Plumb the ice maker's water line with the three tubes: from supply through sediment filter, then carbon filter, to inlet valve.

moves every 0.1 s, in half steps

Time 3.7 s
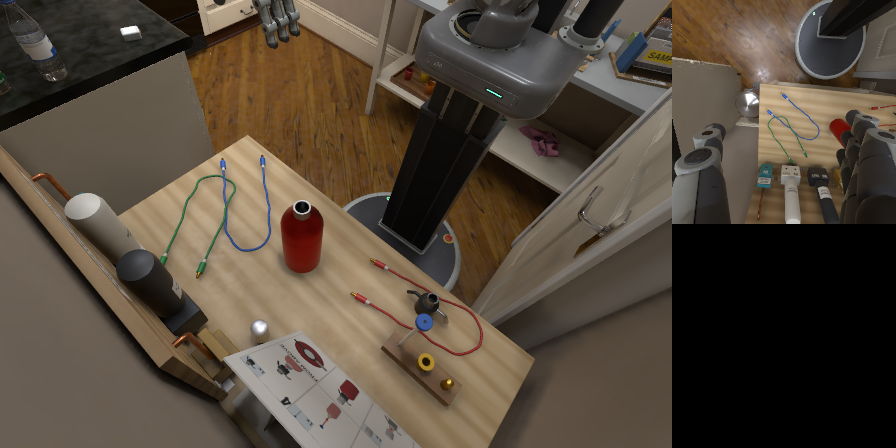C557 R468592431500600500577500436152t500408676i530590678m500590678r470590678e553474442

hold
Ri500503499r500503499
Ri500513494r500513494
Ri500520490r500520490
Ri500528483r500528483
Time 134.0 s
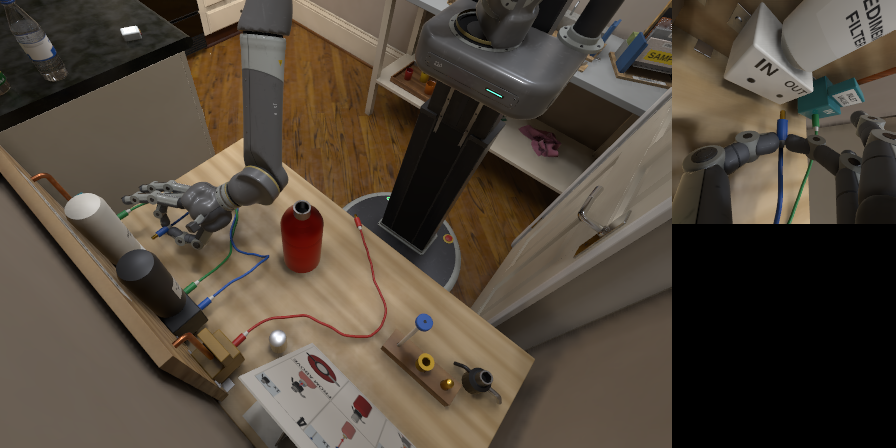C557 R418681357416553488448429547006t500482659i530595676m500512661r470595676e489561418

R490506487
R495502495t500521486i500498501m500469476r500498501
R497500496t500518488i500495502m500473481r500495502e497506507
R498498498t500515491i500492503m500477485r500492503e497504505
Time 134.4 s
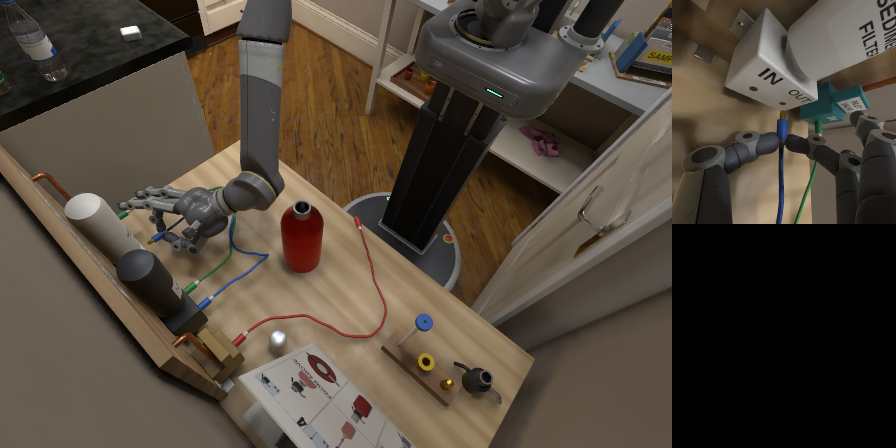C557 R416681355416553488448429547006t500482659i530595676m500512661r470595676e489563417

Rt500511493i500495502m500482489r500495502
Ri500500501r500500501
Ri500503499r500503499
hold
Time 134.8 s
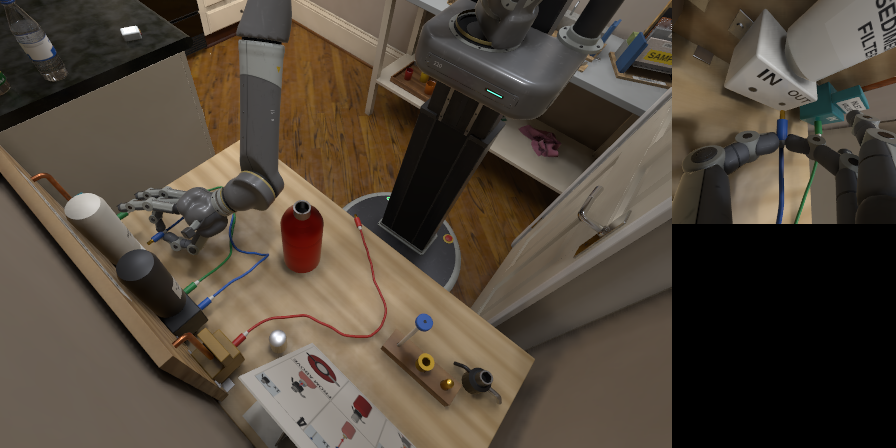C557 R416681355416553488448429548007t500482659i530591678m500511661r470591678e489563417

R497500494502500498500i500503499r500503498
R492500489504502497500
R490500489
R492502491
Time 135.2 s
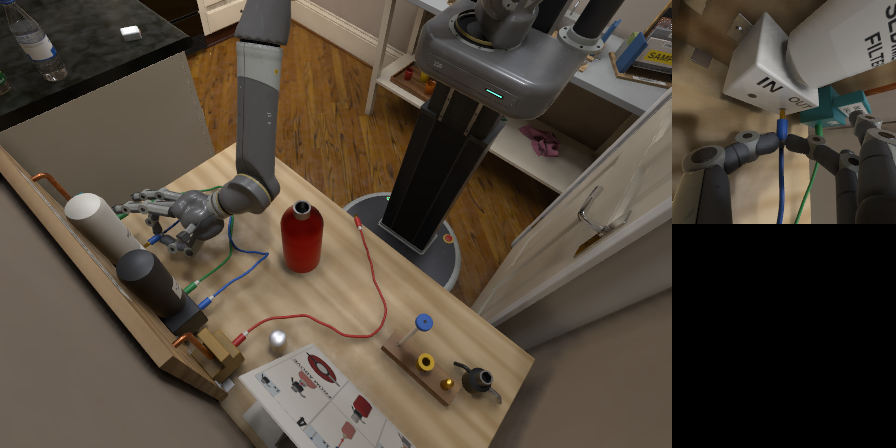C557 R415681353417554489447429547007t500482659i530594677m500511661r470594676e489563415

R492500491
R494500491
hold
R498498498t500513492i500501499m500481488r500501500
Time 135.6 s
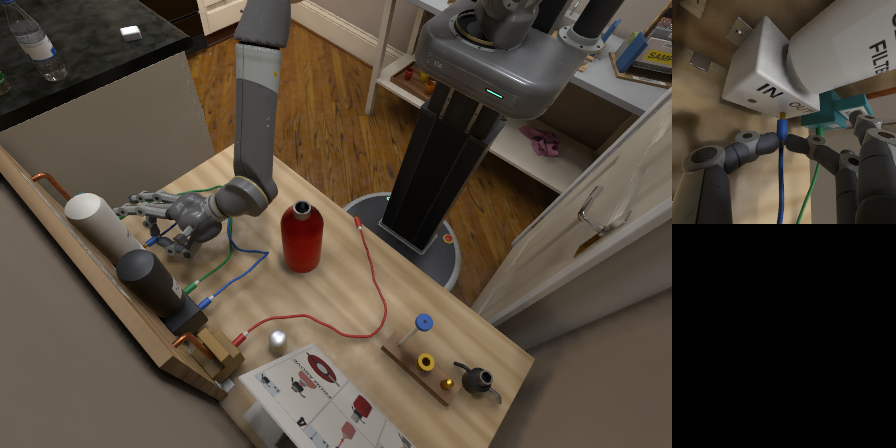C557 R414682352417555489447429547007t500482659i530594677m500511661r470594676e489563414

Rt500515491m500478485
Rt500517489m500475482
Rt500520487m500471478
R495498495t500521485m500468475
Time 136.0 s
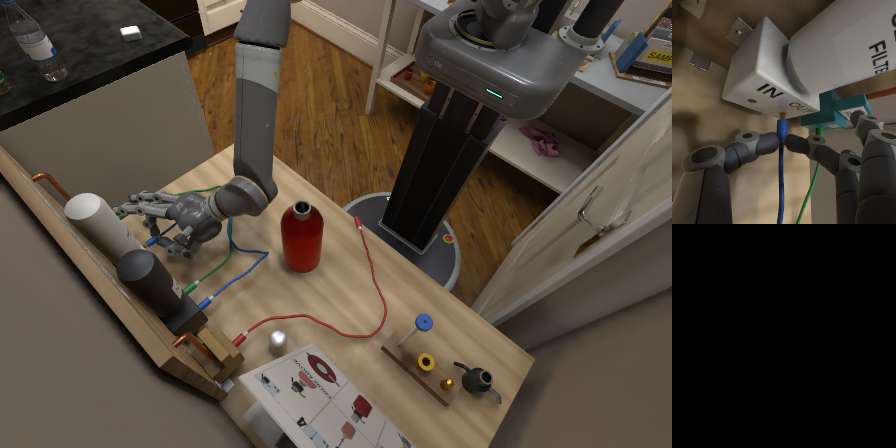C557 R414682352417555489447429547007t500482659i530595676m500512661r470595676e489563414

R493498493t500522485m500467474
R490498491
R490498489
hold
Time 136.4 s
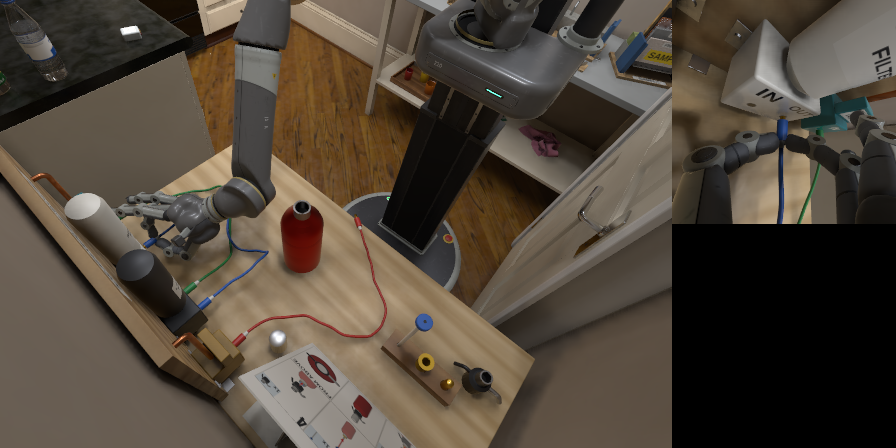C557 R413682351417555489447429547007t500482659i530595676m500512661r470595676e489564413

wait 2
R495498497t500512493m500481489
R497498496t500499500m500499500
R498498498t500498500m500501500
R500500500t500497500m500503500
R501504506t500496500m500505500
R504508512t500497500i500504498m500506500r500504498
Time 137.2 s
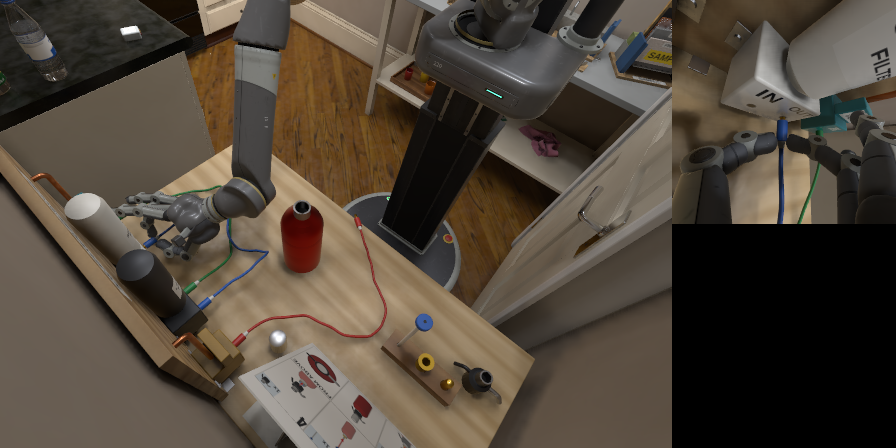C557 R413682351417554489447429547011t500479659i530595676m500514661r470595676e489564413

R504508513t500501499i500515492m500503499r500516492
R504508513i500517491r500517491
R502506510t500503499i500516490r500516490
Ri500515489r500512491
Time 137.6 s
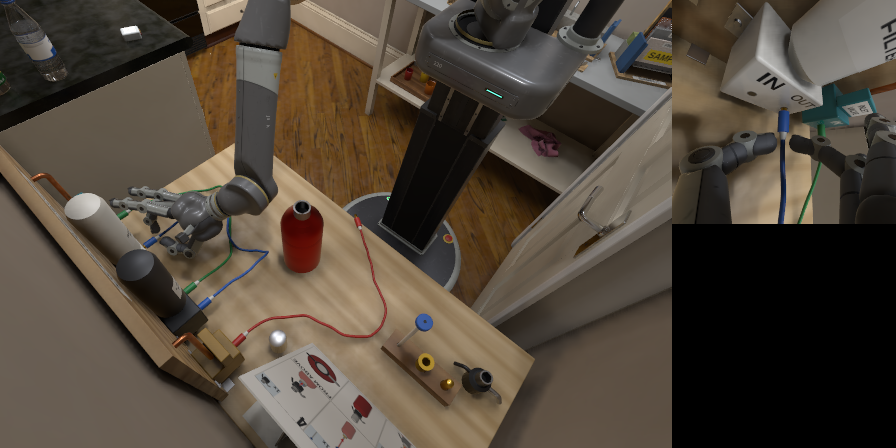C557 R414683354417554489447429547014t500480658i530611667m500517660r470611668e489564414

Ri500512490r500511491
Ri500509493r500509492
Rt500504500i500505496m500496500r500506495
R498502502t500505500m500495500
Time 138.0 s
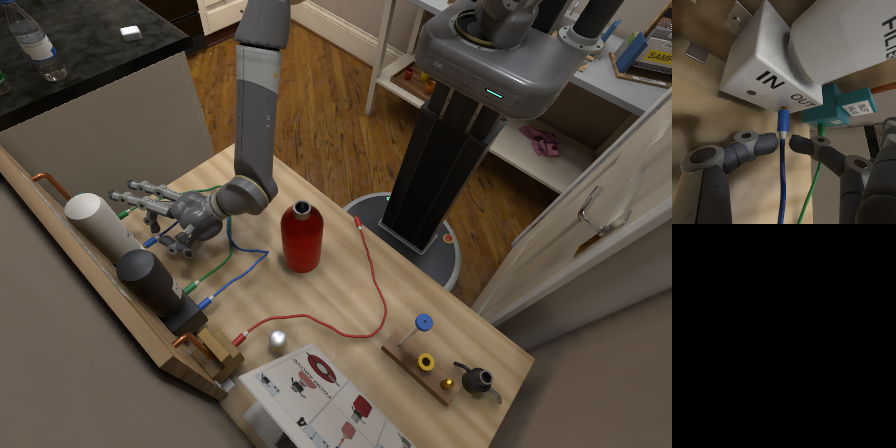C557 R414683354417554489447429547011t500481658i530624657m500516660r470623658e489564414

R495502505t500505500m500495500
Rt500504500m500495500
Rt500499500m500495500
R498500498m500495500
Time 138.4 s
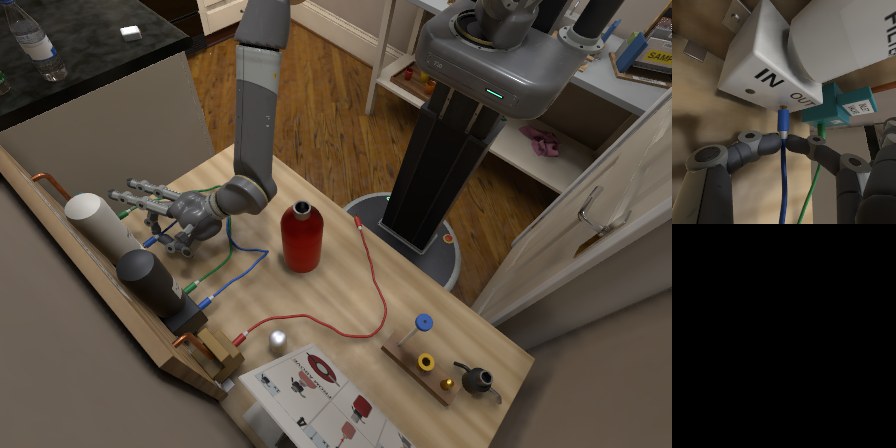C557 R413684354417554489447429547004t500485658i530624657m500512660r470625657e489565415

R497498494m500494499
R496498490t500505498i500499501m500493496r500499501
R494498487t500513493i500494505m500482488r500495504
R491498483t500520488i500493506m500472478r500493506
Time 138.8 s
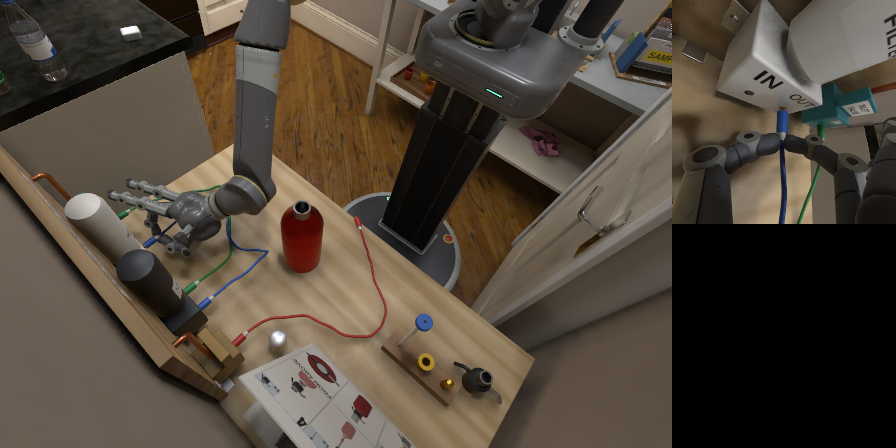C557 R413684354417555489447429547002t500484658i530624658m500509660r470624657e489565414

R489496484t500521487i500492506m500470476r500493506
R491496485i500492506r500492506
Ri500492506m500470478r500492506
Ri500492505r500492506
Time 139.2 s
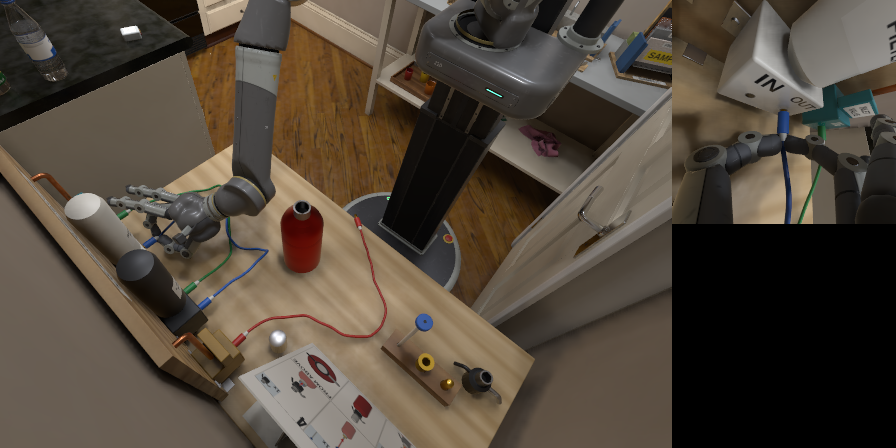C557 R413684353417555489447429547000t500486656i530613666m500509658r470614666e489565413

Ri500492505r500492505
Ri500492505r500492505
R489496486i500492505
R489496484i500492505r500494503
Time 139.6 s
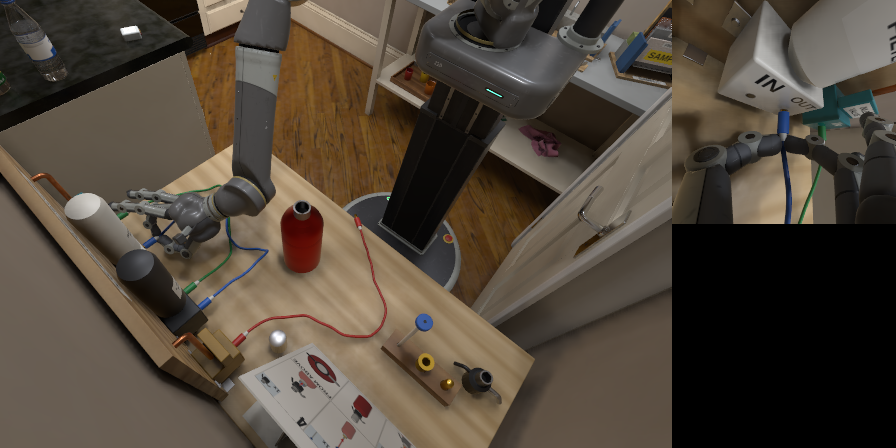C557 R412684353417555489447429547000t500486656i530603672m500509658r470605672e489565413

R487496480i500494503
R484496476r500495502e499506492
R486496476r500495502
R484494474i500498501r500495502
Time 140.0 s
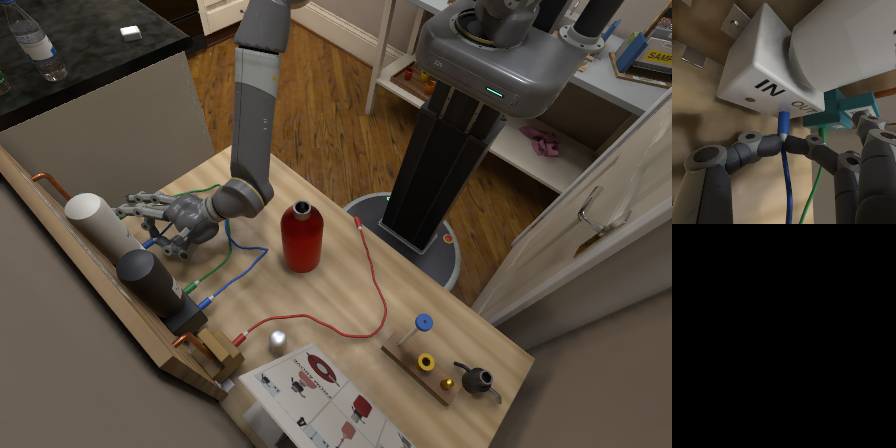C557 R412684352417555489447429547000t500486655i530597675m500509658r470598675e489566413

R481494471t500519490i500497501m500470479
R479494469
hold
R479494469
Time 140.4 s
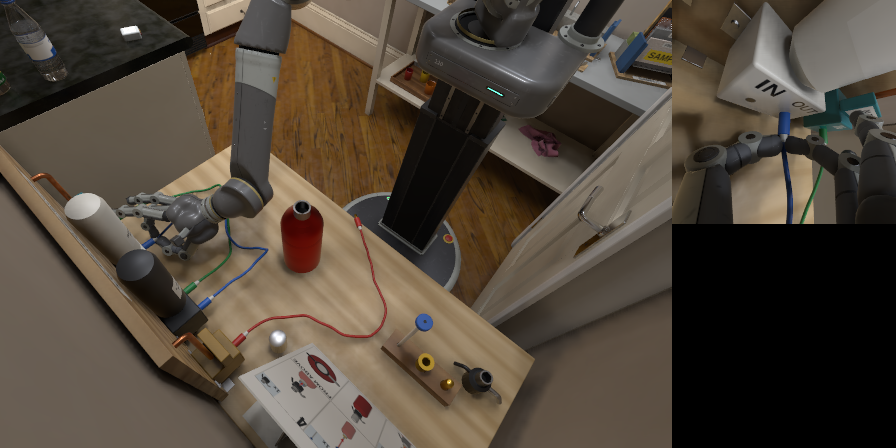C557 R412684352417555489447429547000t500486654i530594676m500510657r470595676e489566413

hold
hold
R486494478t500515493i500503498m500473484r500502499
R492492487t500504498i500515492m500489494r500513493
R497494496t500491503i500522488m500509501r500525485
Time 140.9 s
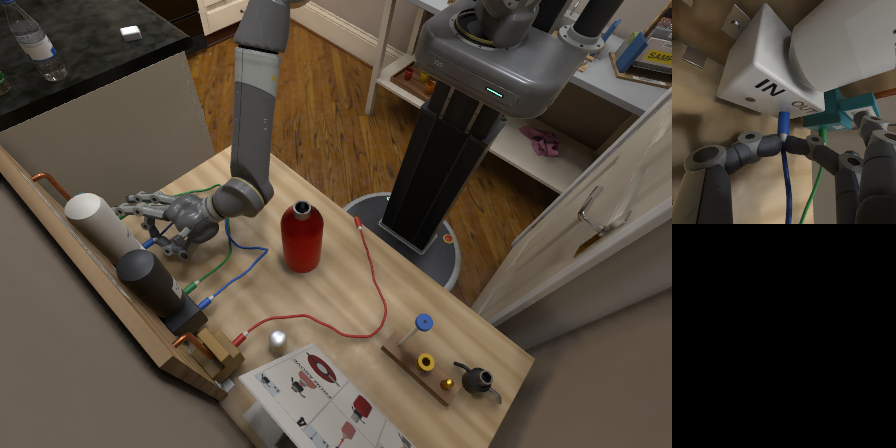C557 R412684352417555489447429547001t500485655i530603672m500510658r470602672e489566413

R504492501t500486504i500519489m500516502r500521487
R516478501500502500500t500485505i500516489m500518503r500516489
R529460505500504498500t500490501i500507494m500511502r500509493
R547440513497512494500t500497500i500505495m500504501e501440518
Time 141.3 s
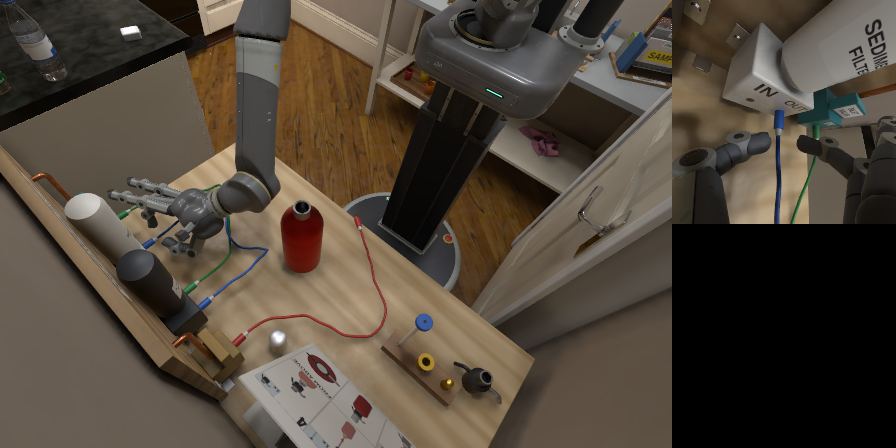C557 R415679352417555489447429547030t500472659i530620661m500526660r470622659e489560414

R564428520492520491500t500500499i500505496e504426524
R577426526489528486500m500499500e508422523
R586426530487536484500e511424520
R592432531483540485500r500502498
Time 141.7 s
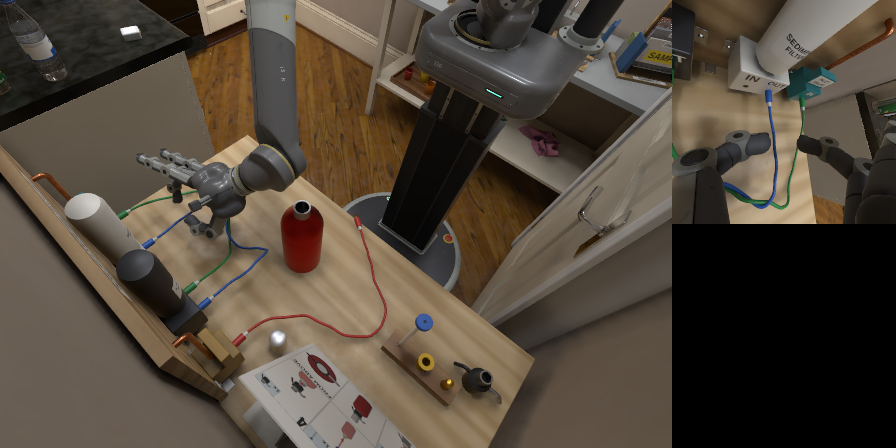C557 R434661360422563503454441566030t500472658i530625657m500526660r470623658e491544420

R596436531483542485500
R597440533481544485500
R599442534480546487500e525430506
R603448534480546489500e527436502
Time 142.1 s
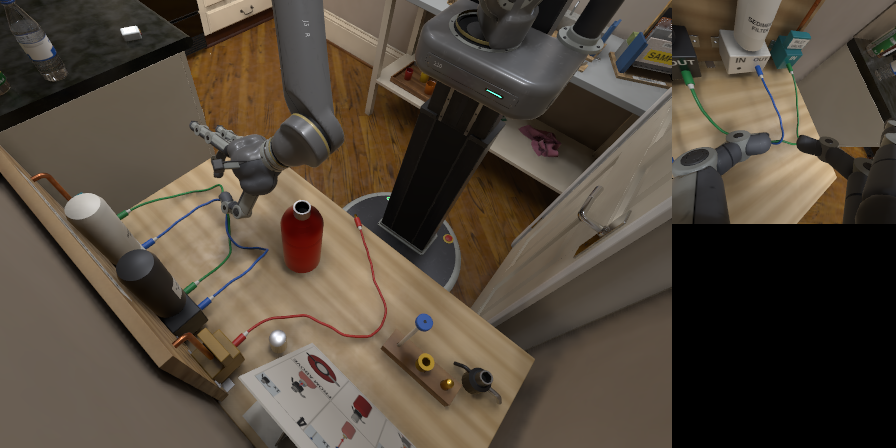C557 R456648367432572515474457586030t500472658i530625657m500525660r470623659e495528423

R606454531480546489500e529436493
R608462529481548493500e530440485
R612468526481548495500e531446477
R615478522482548499500e530452463
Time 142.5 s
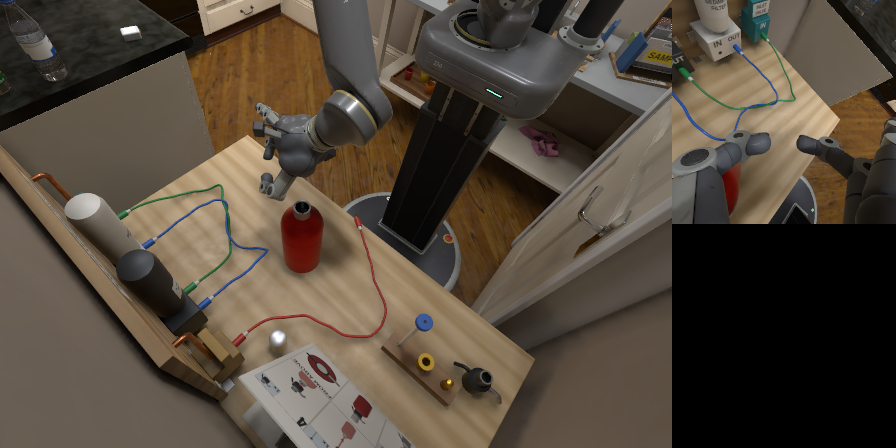C557 R480640374442578525505473596030t500472658i530625657m500525660r470623659e502514421

R617488519484550501500e530462446
R620502513486554502500e526478427
R618514505488558504500e523494409
R613532498493562507500e517518394
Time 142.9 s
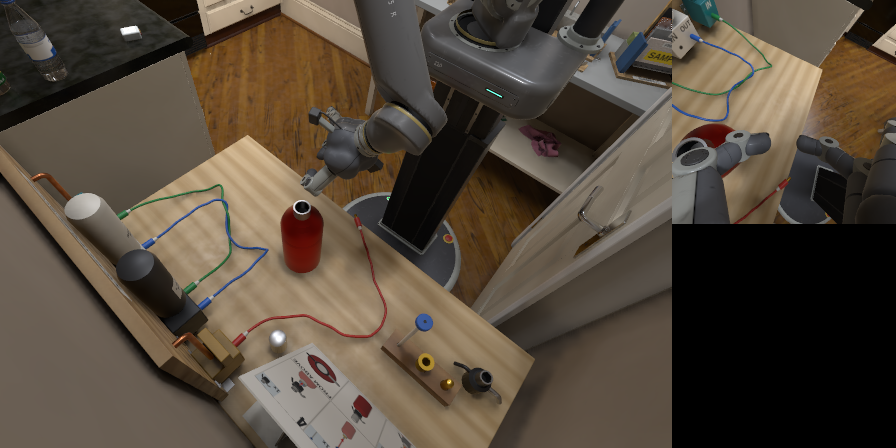C557 R506642376453579538545484588030t500472658i530625657m500525660r470623659e508509406

R608550488495566507500e512542387
R594568480499566506500e506566390
R581582474503566504500e501584398
R568594471505566503500e496598415
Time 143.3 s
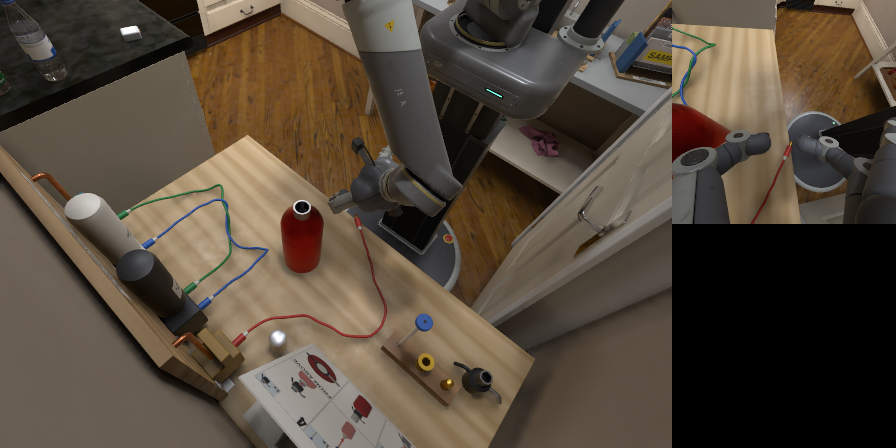C557 R526658372473577557582488555030t500472658i530625657m500525660r470623659e510522382

R556600470504560501500e495602434
R542600475504548499500e491602455
R529592479504536497500e489596471
R518576489502524498500e493574483
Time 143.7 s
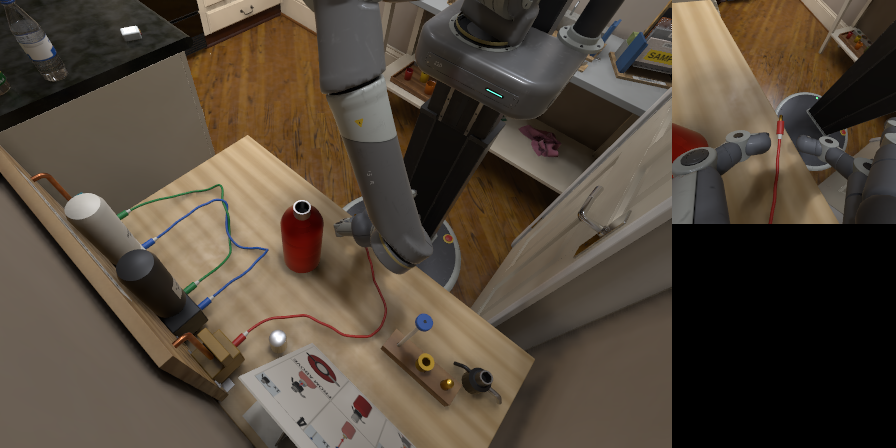C557 R535679367494574567596486524030t500472658i530625657m500525660r470623659e509545370

R509554494498512500500e495550493
R502526498e496520501
R500508500
hold
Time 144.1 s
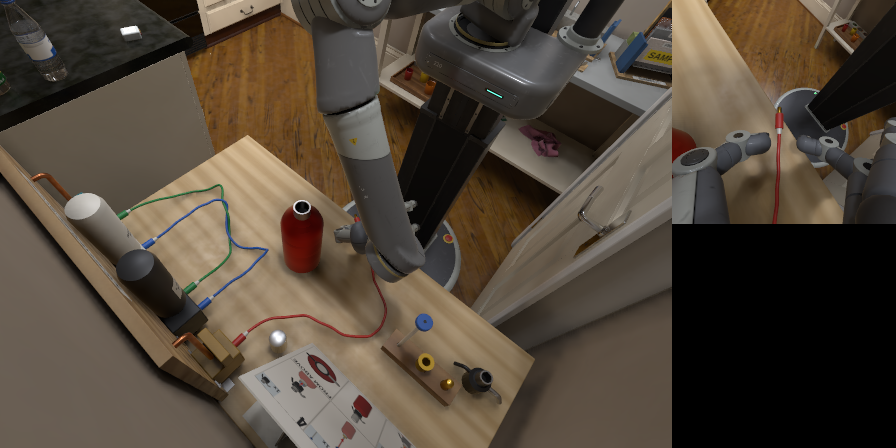C557 R536684367496575566597487521030t500472658i530625657m500525660r470623659e508552368

hold
R495506521500496498500t500504500m500496500r500502498
R492514540502490498500t500505500m500495500
R493528534502492500500m500495500
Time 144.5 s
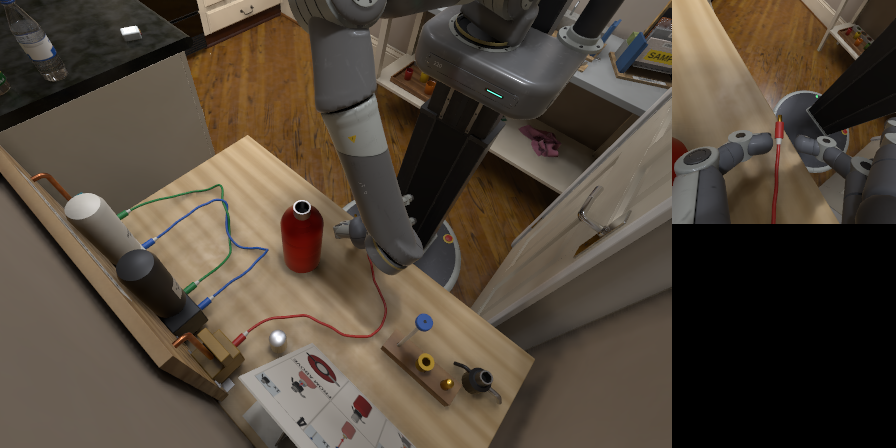C557 R535686371494574567596486524025t500474658i530625657m500523660r470622659e507552370

R497540517500496500500t500504500m500495500
R499540506m500495500e499536496
R500530502t500503500m500495500e500532498
R500518500t500503500m500495500e498518500
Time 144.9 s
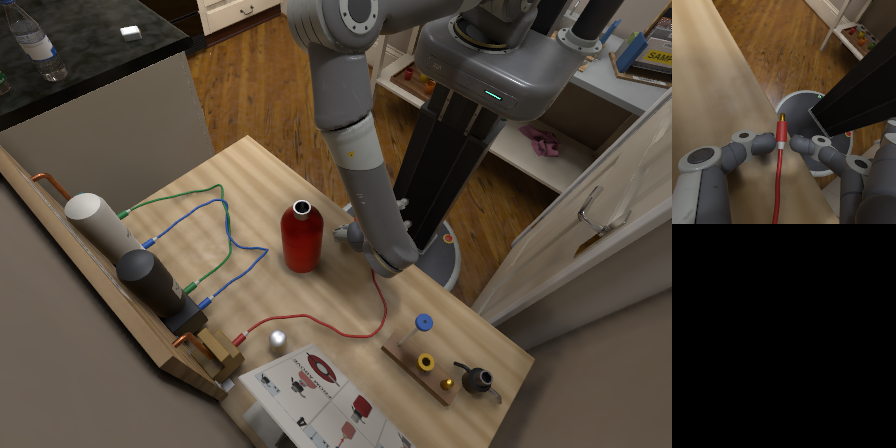C557 R535694373493574567596486526015t500478658i530625657m500516660r470622660e507559369

R500508500t500504500m500495500
R500504500t500504500m500495500
Rt500504500m500495500
R500500500t500501500m500499500
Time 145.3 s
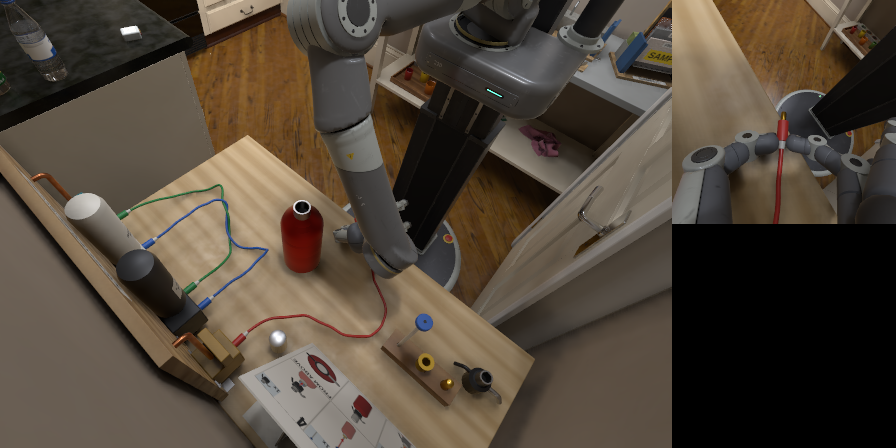C557 R535695373493574567596486526008t500482659i530625657m500512661r470622660e507560369

Rt500502498i500498502m500495497r500502498
Rt500503498i500497503m500493497r500500499
Rr500499500
Rt500504498i500497503m500493497
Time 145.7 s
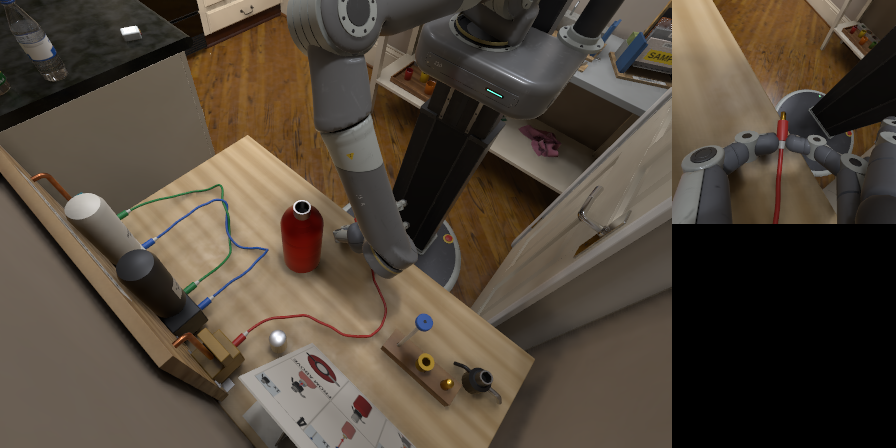C557 R535695373493574566596486526007t500481658i530622659m500512661r470617663e507560369

Ri500497503m500492496r500501499
Rt500505497i500496503m500492495r500502499
Rt500506497i500496503m500491495r500501499
R500500500i500496503m500490495
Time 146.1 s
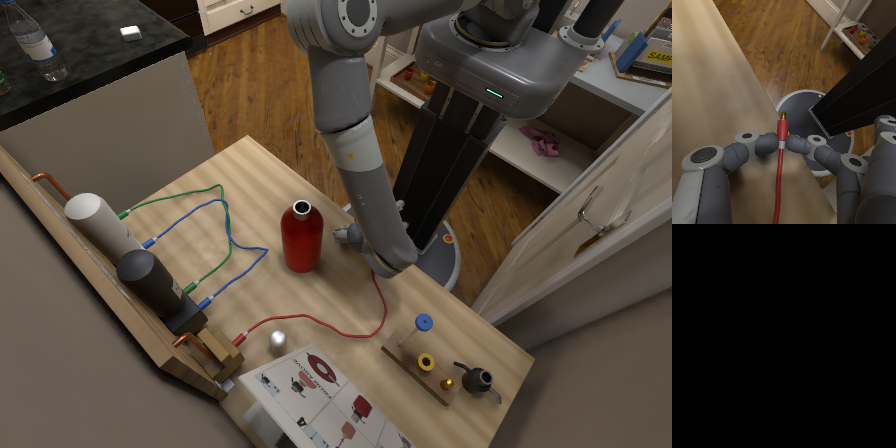C557 R535695373493574566596486526007t500481658i530617663m500512661r470616664e507560369

R500498500i500494504m500489494r500498501
R500496500t500507496i500493505r500495504
Rt500508496i500493505m500488493r500493505
R500498500i500493504
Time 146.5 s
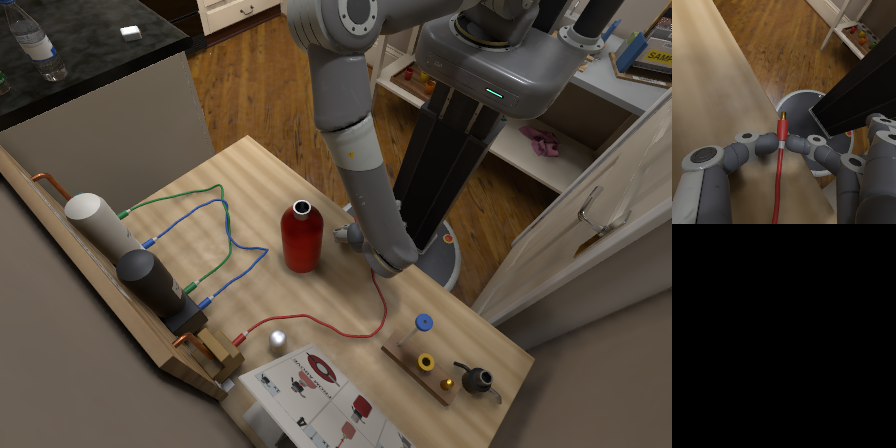C557 R535694373493574566596486526007t500481658i530610669m500512661r470611668e507559369

R500496500t500509495i500495503m500487492r500498502
R500496500i500495503m500486492r500497502
R500496500i500494503m500485491r500496502
R500496500
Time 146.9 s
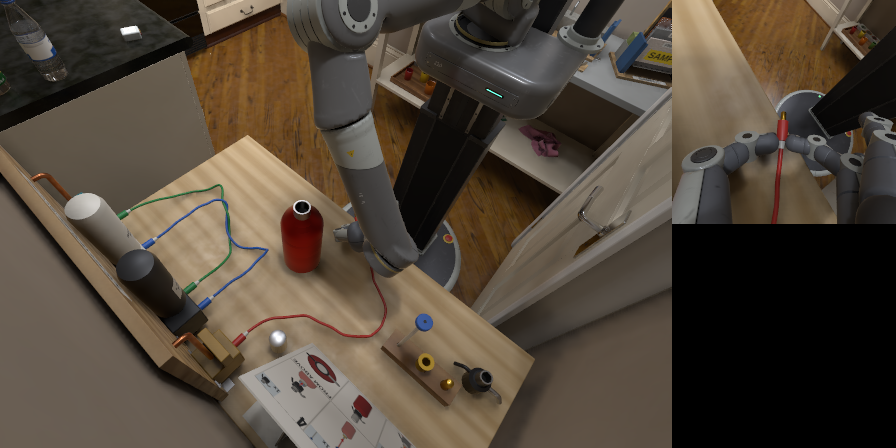C557 R535694373493574566596486526007t500482659i530603673m500512661r470606671e507559369

R500496500t500510494i500495503m500484490r500496502
R500496500i500495503m500483490r500494503
R500496500i500495502r500493503
R500496500
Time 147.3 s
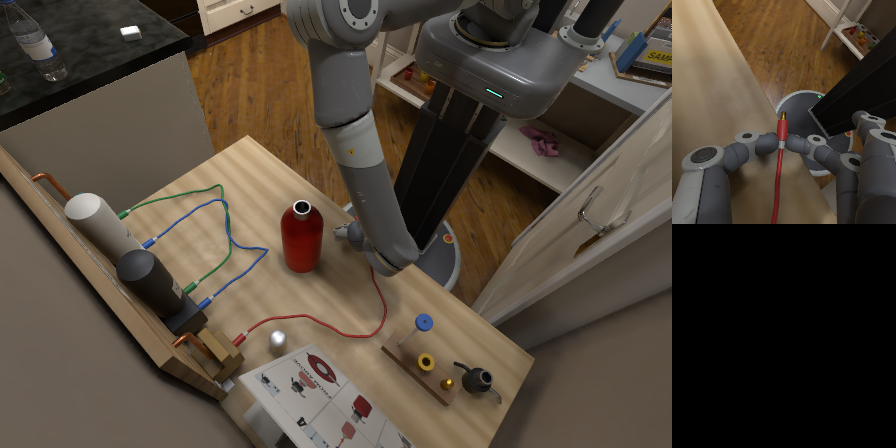C557 R535693373493574566596486526007t500481659i530596676m500512661r470599674e507558369

R500496500t500511494i500498501r500494503
R500492500
R502472500505496503500
R502448498507492507500e517464483
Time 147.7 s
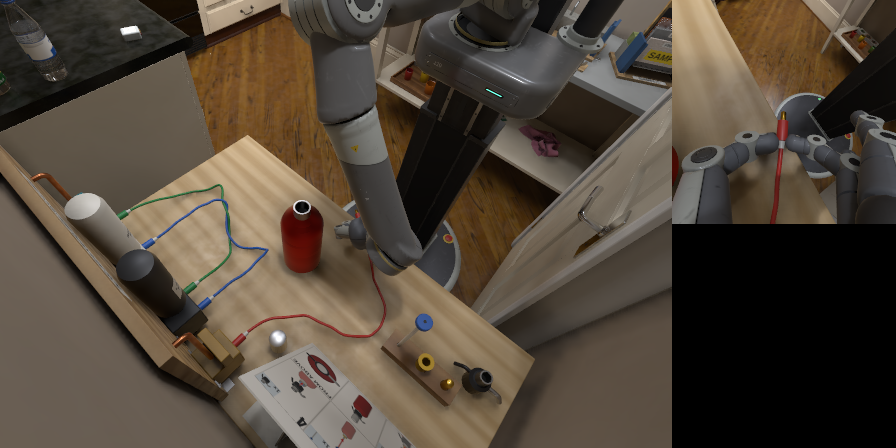C557 R535690373492573567595486527007t500482659i530596676m500512661r470595676e508555368

R503424491512486510500t500512493i500499500m500482488e532448470
R502404489517480515500t500514492m500479486e551434455
R502390488522476521500t500515491m500477484e568428446
R502384486524476522500t500516490i500502499m500475483r500501499e582428444
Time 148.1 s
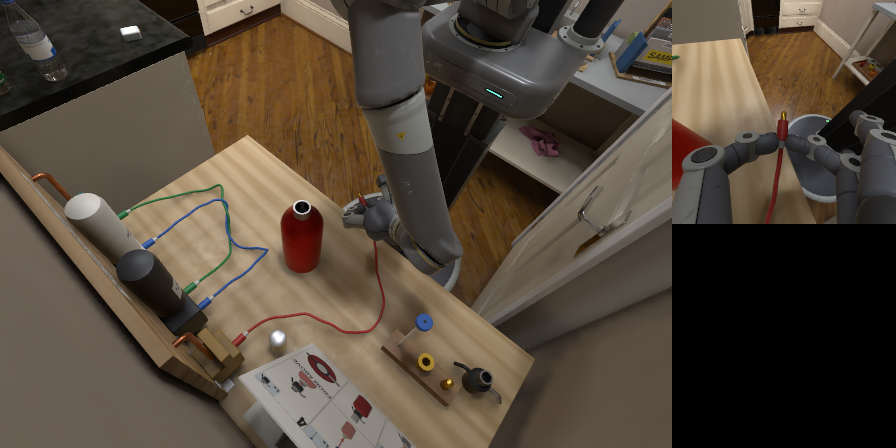C557 R535666371471562573591494541007t500482659i530594676m500512661r470595676e518541360

R497382484524476524500t500517490i500503499r500503498e589428449
R493382485523474527500t500517489i500504498m500474482r500504498e589432459
R489382484523474527500i500504498r500504498e586436470
R487382482521476529500t500518489m500473481r500503499e584436478
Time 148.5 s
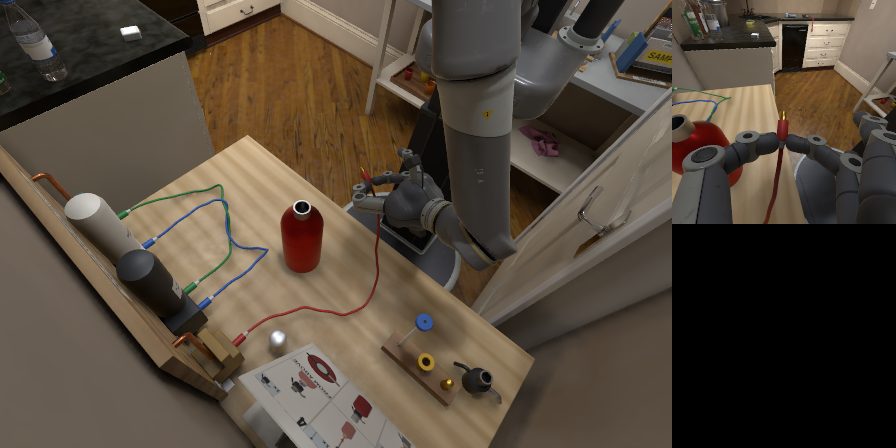C557 R532640367447543573582503558007t500482659i530599674m500512661r470599674e536525352

R481384481519476529500t500518488m500472480e581440487
R476386480517476528500e576442496
R470388479515478528500t500519488m500471479e565444503
R464390476514478526500e557446511
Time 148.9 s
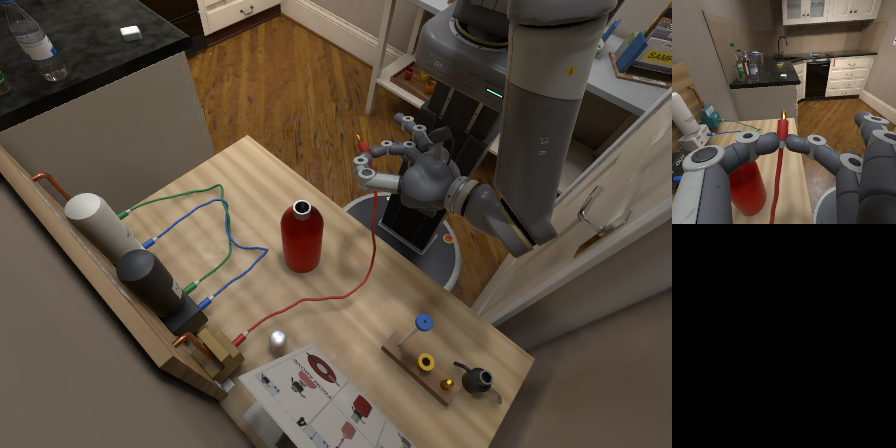C557 R526614363428523565569511572007t500482659i530600674m500512661r470600674e551510352

R455392475512478524500t500520487i500499500m500470477r500499500e546450521
R449394474510480525500e547448525
R441398473510480523500t500520486i500498501m500469476r500498501e543452527
R437402472508480521500t500521485m500468475r500498501e524456535
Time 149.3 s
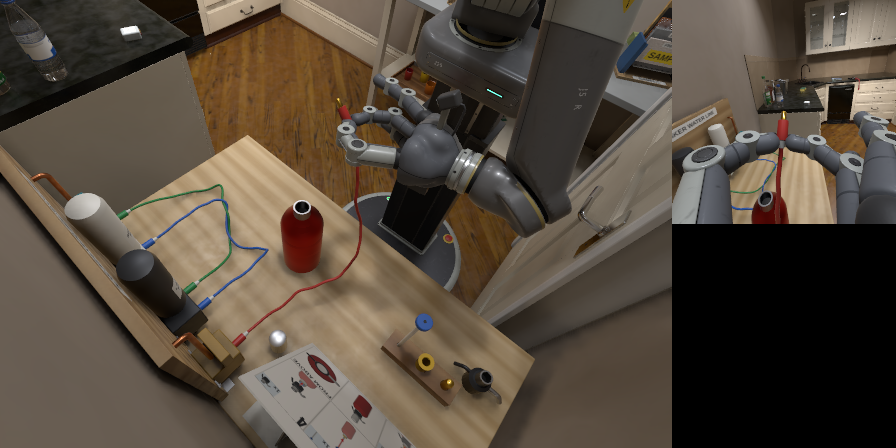C557 R514591357416506554554516582007t500482659i530598674m500512661r470599674e561498359

R429410473507482517500e501462540
R419414477507482515500i500498501m500467474r500498501e485466545
R411422478504482513500e473472547
R404430481504484512500e463478547
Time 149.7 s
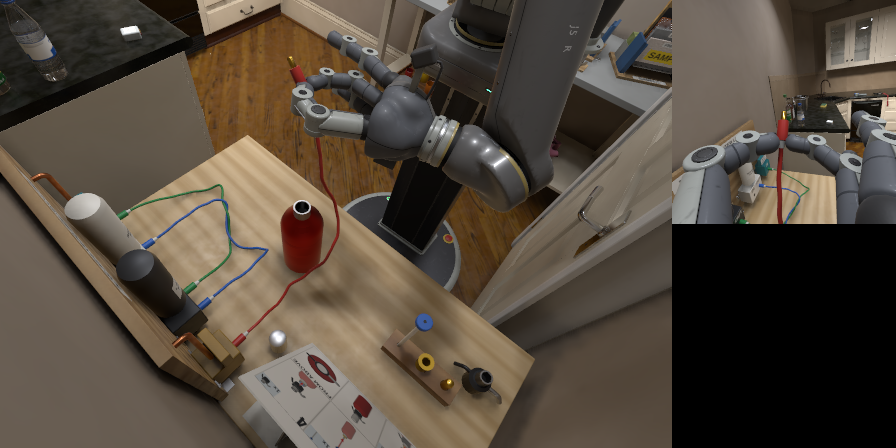C557 R498574352410496544543518588007t500482659i530597675m500512661r470597675e558490369

R396444487506486509500t500522484i500498501r500498501e453484546
R388458494505486507500e447492545
R381478503505490503500e440502542
R381498516504492499500e435510539
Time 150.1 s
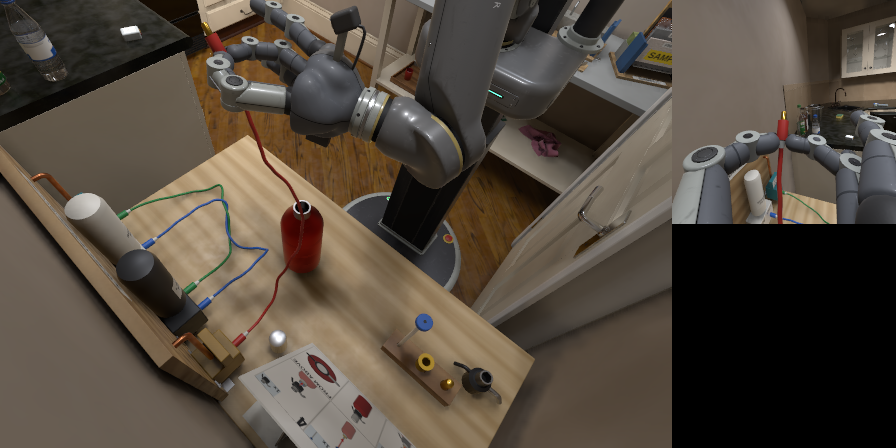C557 R471565350407490536535516592007t500482659i530595676m500512661r470595676e546489378

R385520525505496495500e433518535
R390536532505498491500e432526531
R397552539504500489500e432532528
R404564544504500487500e434536527
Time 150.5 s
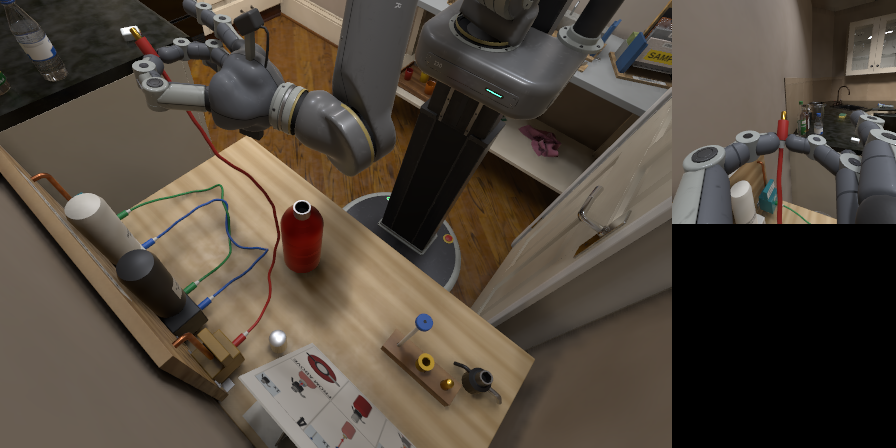C557 R447573358407495537536511593007t500482659i530595676m500512661r470595676e532494385

R412576545504500485500e436538529
R418582546503498481500e438540530
R426588543505498479500e442540532
R432594542504496477500e445542533
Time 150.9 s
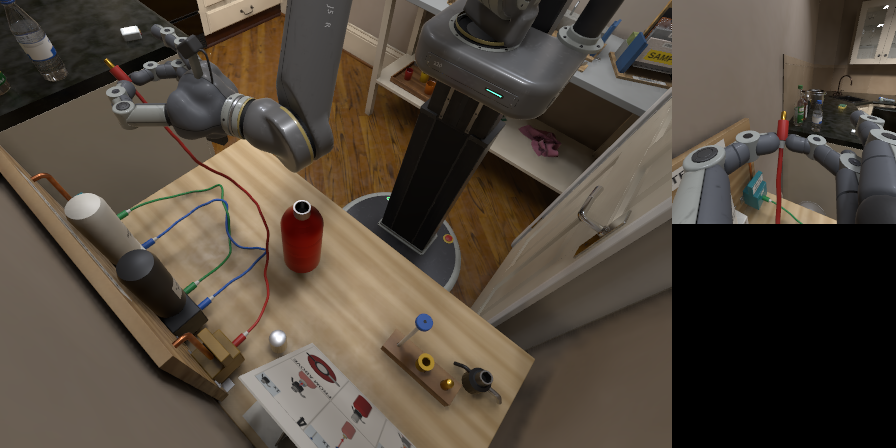C557 R430591367407505537537503593007t500482659i530595676m500512661r470595676e518503390

R439602538506492473500e448542539
R449606535505490471500e452540542
R460612529509486466500e457538544
R467616520510480462500e461536545
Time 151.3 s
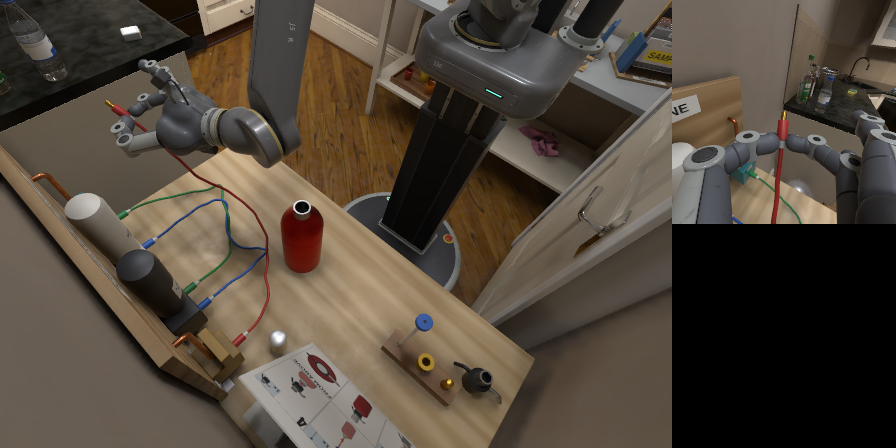C557 R420612373408521532530491595007t500482659i530595676m500512661r470595676e508513398

R479618510514474461500e464534542
R490620500517470459500e470534537
R500622488519466458500e472538529
R509620478524462462500e476540516
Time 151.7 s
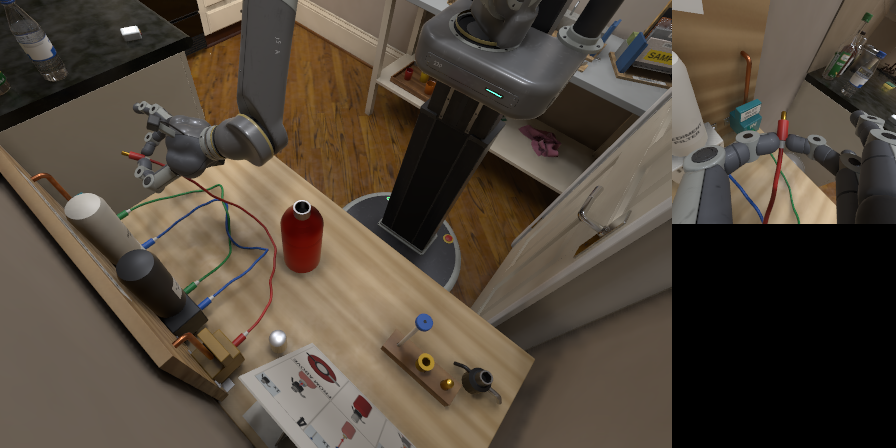C557 R417641372413547515501471596007t500482659i530595676m500512661r470595676e501522405

R517616469527458465500e479544506
R521612458530454471500e481548495
R525606445529450477500e483552485
R528600435527448481500e487554480
